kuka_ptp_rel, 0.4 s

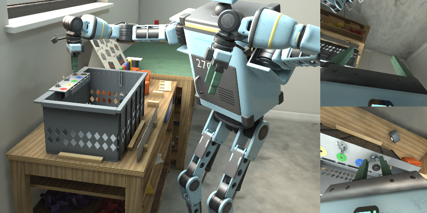R joints 89 64 -55 79 78 -104 -157, 508 -508 272, 0 1 -100, -21 -98 0, 33. L joints 142 66 -100 132 -72 86 -152, 367 249 383, 16 -13 -98, 62 78 0, 110. Torso joints 460. Base. Camera 1143 991 703, -57 -74 -36, -80 60 5

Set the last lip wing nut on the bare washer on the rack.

R: PTP_REL {A1 -1.60, A2 -0.63, A3 2.36, A4 -0.10, A5 -1.35, A6 -0.97, A7 32.62}
R: GRIP(19.8)
